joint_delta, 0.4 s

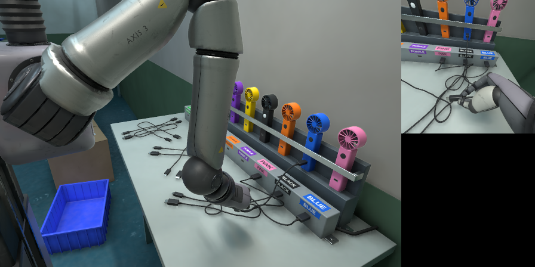R joints 133 13 -22 139 -43 50 63, 379 -198 872, 13 59 -79, 86 -47 -21, 0, tips 13 30 104, 14 47 106, 5 37 53, -8 36 48. Torso joints 777. Base. Camera 90 -568 1269, 45 78 -43, 87 -49 1

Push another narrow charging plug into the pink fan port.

R594491560427646155684500t501509497i502490497m500500500r500500500 B500500500
